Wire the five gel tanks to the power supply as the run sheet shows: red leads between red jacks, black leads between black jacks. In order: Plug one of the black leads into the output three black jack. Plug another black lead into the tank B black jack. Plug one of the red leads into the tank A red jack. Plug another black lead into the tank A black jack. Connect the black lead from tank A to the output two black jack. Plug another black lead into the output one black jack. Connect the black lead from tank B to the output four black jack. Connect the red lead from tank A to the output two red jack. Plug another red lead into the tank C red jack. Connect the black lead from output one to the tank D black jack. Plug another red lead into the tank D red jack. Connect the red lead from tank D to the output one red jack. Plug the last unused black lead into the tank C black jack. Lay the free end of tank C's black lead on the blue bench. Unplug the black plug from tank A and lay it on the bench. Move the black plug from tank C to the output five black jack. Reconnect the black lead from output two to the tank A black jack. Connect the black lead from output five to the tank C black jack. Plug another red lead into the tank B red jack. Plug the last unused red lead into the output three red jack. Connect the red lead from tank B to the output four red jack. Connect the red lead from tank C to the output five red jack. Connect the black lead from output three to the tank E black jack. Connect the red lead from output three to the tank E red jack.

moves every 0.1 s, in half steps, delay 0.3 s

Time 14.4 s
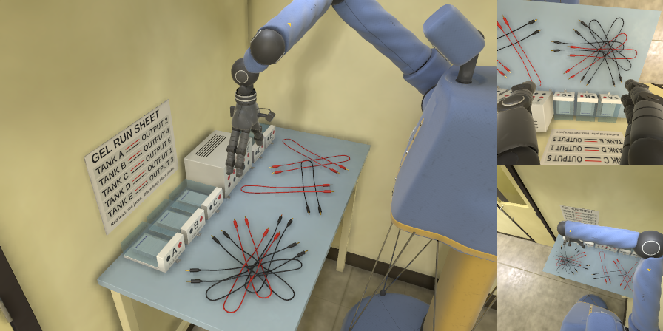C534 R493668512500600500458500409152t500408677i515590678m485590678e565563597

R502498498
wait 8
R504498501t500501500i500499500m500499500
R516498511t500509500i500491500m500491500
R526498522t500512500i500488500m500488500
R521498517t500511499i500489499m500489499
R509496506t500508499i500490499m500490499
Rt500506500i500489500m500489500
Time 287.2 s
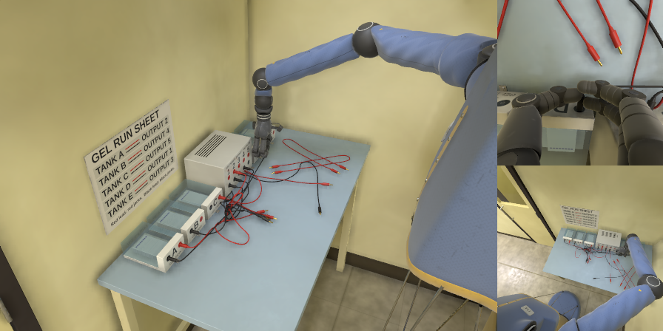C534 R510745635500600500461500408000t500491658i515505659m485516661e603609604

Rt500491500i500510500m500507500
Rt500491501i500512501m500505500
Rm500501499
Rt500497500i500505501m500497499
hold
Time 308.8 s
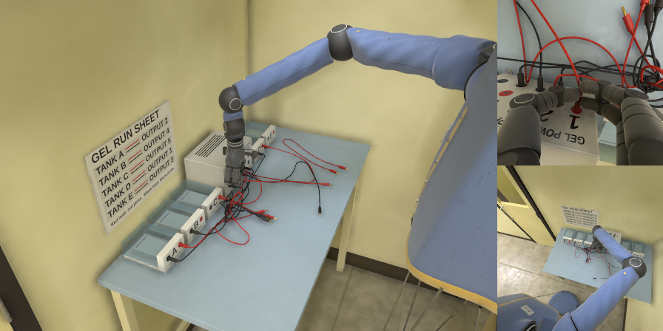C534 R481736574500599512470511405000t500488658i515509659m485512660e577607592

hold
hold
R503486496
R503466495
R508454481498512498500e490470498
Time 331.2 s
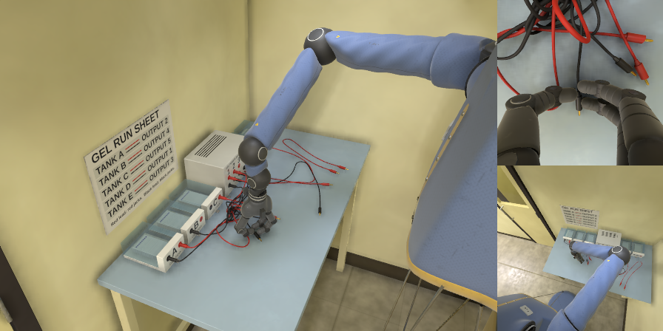C534 R497753518494599513589500546002t500485658i515505659m485513660e557605578

hold
Rm500495498
Rt500506497m500495498
hold
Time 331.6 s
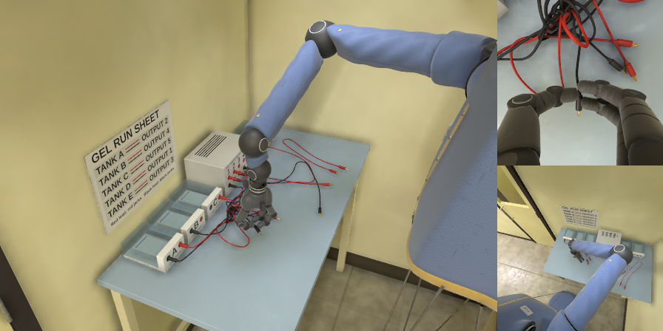C534 R498746518494599512589500546000t500486659i515505659m485512660e558600579

R505498495500496500500
R508498491500494500500
R508496489500494500500
R507496487500494500500
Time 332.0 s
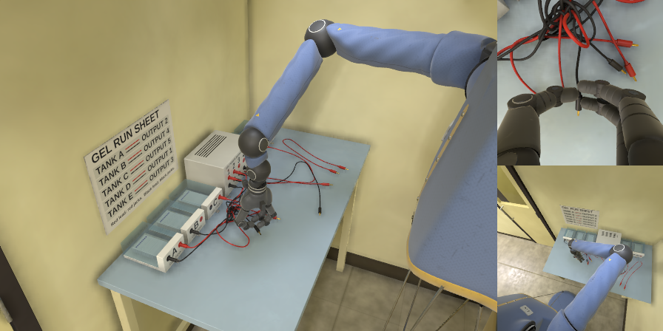C534 R497746518494599513589500546000t500486659i515505660m485512660e557600579

R507498487500494500500i500496498
R508498489500494500500
R508498489500494500500
R508496489500494500500
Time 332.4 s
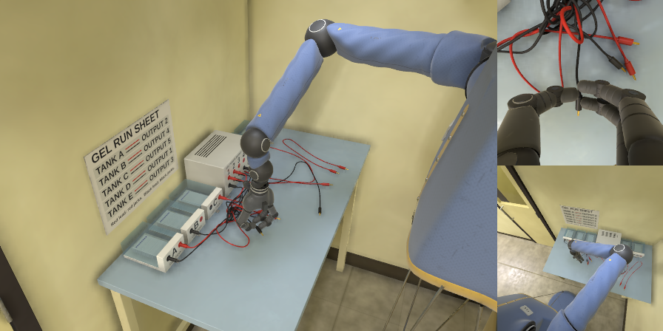C534 R499745516493599512586500550000t500486659i515505660m485512660e557600579

R511496488500494500500
R509498487500494500500
R508498489502494500500
R508498489502494500500
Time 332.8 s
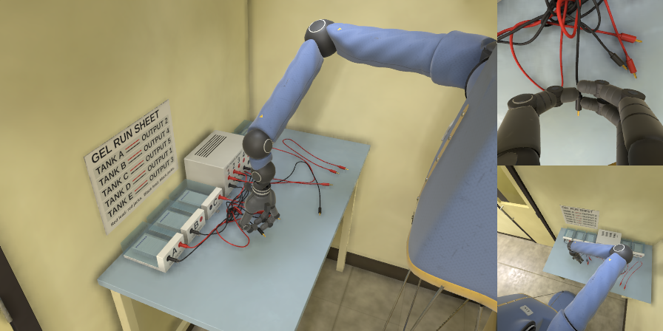C534 R500745515493599512584500554000t500486659i515505660m485512660e557600579

R509496487500494500500
R509496487500494500500
R508498489500494500500
R508498489500494500500
